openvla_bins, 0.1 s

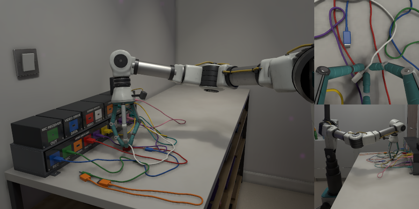R -109 140 906, 6 100 5, -82 8 -57, 11, tips 0 -12 200, 11 6 199, -11 6 200. Base. Camera 393, -1 -97 -25

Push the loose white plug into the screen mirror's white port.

128 127 128 128 128 128 16 128 128 128 128 128 128 128 128 128 128 128 128
